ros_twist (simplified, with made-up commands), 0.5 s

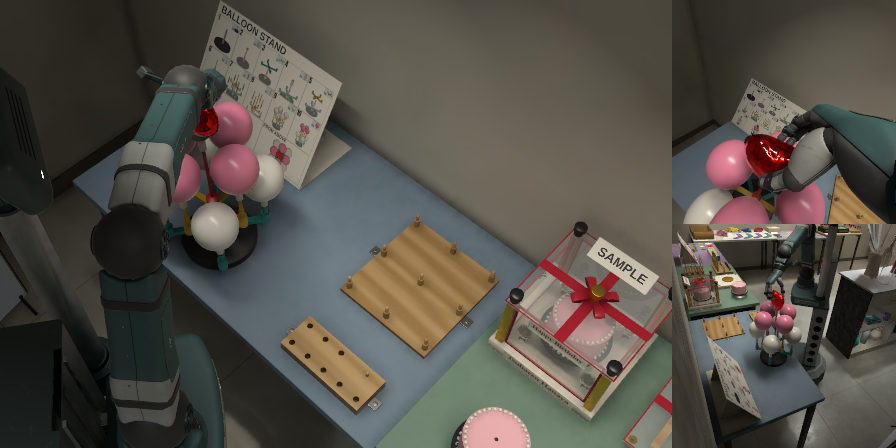R 185 590 447, -31 23 -92, 69 72 -5, 53, tips 16 8 124, 22 76 125, 4 77 124. Base. Camera 243 -533 1597, 11 57 -82, 98 -18 1

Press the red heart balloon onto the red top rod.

twist: {linear: {x: -0.004, y: -0.015, z: 0.145}, angular: {x: 0.00, y: 0.00, z: 0.00}}
gripper: {position: 0.079}
thumb: {thumb_x: -0.002, thumb_y: -0.013, thumb_z: 0.000}
index: {index_x: -0.002, index_y: 0.031, index_z: 0.000}
middle: {middle_x: 0.000, middle_y: 0.029, middle_z: 0.002}
cmd_vel: {linear: {x: 0.000, y: 0.000}, angular: {z: 0.000}}
